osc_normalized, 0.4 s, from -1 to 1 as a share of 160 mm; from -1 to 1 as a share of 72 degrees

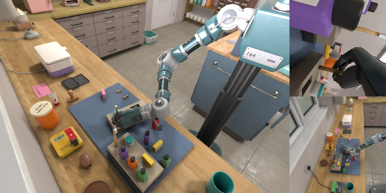R 580 -385 98, 4 -89 -44, 100 3 4, 0, tips 15 40 123, 23 56 125, 6 52 123, -10 43 56, -22 42 51. Camera 880 -25 696, -59 -41 -70, -61 79 6

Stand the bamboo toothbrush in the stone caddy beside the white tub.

[0.001, 0.005, -0.085, 0.000, 0.000, 0.000, 1.00, 0.000, -0.006, 0.007, -0.001, -0.011, 0.002, 0.000, -0.007, -0.006, 0.000, 0.000, 0.000, 0.000, 0.000, 0.000]
